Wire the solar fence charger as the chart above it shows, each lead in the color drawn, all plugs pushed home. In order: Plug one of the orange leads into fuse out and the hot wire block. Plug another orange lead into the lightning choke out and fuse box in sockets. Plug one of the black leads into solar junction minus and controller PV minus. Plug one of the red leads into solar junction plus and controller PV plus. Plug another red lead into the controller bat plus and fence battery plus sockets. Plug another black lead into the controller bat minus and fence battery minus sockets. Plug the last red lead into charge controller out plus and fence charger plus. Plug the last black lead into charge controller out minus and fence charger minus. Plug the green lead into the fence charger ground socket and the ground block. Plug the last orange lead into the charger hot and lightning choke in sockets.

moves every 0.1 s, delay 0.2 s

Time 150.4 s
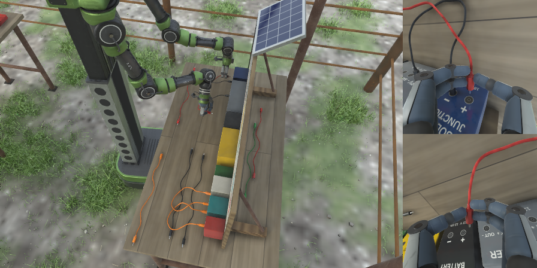C556 R510831507515598492542501591006t500487627i512509630m488510631e431761493 L540839587491590458525543587006t500514627i512492630m488490631e457757594

hold
hold
L502499499
L506499497
L508499497
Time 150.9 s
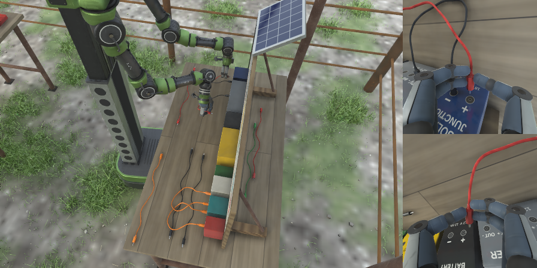C556 R510832507515598492542501591006t500487627i512509630m488510631e431761493 L540839586491590458525543587006t500514627i512492630m488490631e457756594

L508499497
L507500498
L507499498
L506499498
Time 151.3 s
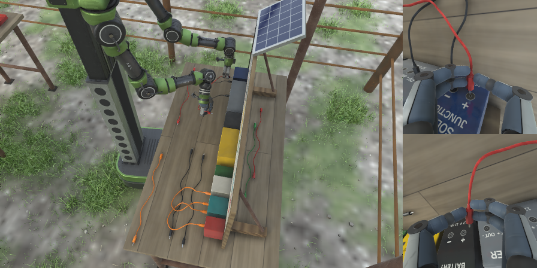C556 R510832507515598492542501591006t500487627i512509630m488510631e431761493 L543839585491590458525543587006t500514627i512492630m488490631e461755593

L505499498
hold
hold
hold
